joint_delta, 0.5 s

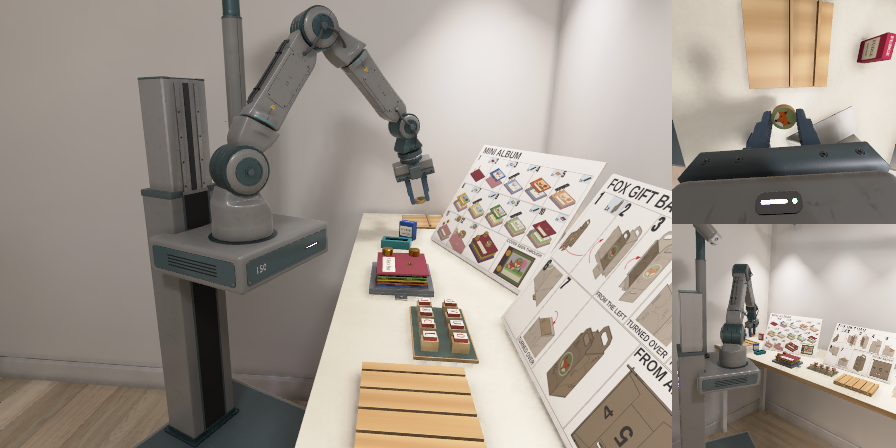R joints -66 28 -7 110 9 25 112, 333 470 104, 15 26 -95, 84 47 26, 33. Torso joints 479. Base. Camera 791 -773 370, -50 83 -26, 86 52 0

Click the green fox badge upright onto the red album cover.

R668425522644520335375490
